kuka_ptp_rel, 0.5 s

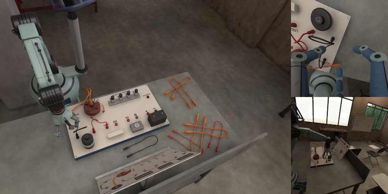R joints -3 2 99 -1 67 104, 426 22 162, 1 0 -100, -18 -98 0, 75, tips 0 -46 147, 39 23 147, -39 23 147. Torso joints 128. Base. Camera 979 92 1047, -52 33 -79, 43 90 10

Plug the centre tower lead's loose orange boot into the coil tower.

PTP_REL {A1 0.86, A2 -0.85, A3 -1.48, A4 0.21, A5 2.30, A6 -0.95}
GRIP(74.5)
